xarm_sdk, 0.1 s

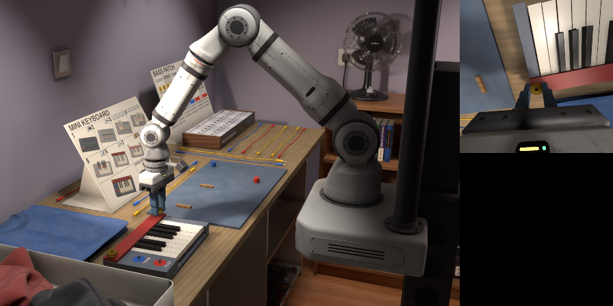R 585 71 63, 0 0 -100, 11 99 0, 23. Base. Camera -66 1389 718, 30 -90 -32, -95 -32 0
arm.set_servo_cartesian([584.7, 70.5, 62.8, -180.0, 0.0, 173.4])
arm.set_gripper_position(178)
base.move(0.0, 0.0, 0.0)

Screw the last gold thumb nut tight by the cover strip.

arm.set_servo_cartesian([584.9, 70.6, 62.7, -180.0, 0.0, 143.4])
arm.set_gripper_position(0)
base.move(0.3, 0.0, 0.0)
